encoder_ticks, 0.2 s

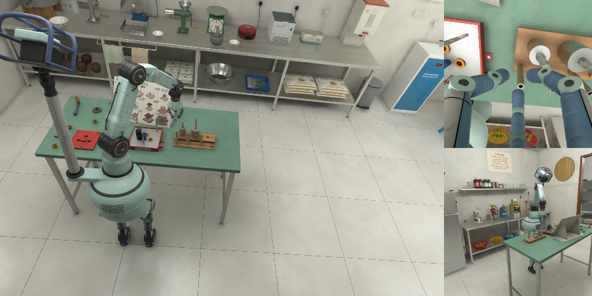R joints 38 19 107 6 48 73, 357 -285 191, 0 0 -100, -43 -90 0, 26, tips 0 -21 146, 18 11 147, -18 10 147. Torso joints 279. Base. Camera -1055 -401 1437, 68 -11 -73, -3 -99 11
2483,2268,3262,2121,2596,2883,26,0,-21,146,18,11,147,-18,10,147,279,0,0,2048

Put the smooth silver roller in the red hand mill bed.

2509,2311,3203,2117,2610,2864,26,0,-21,146,18,11,147,-18,10,147,279,0,0,2048
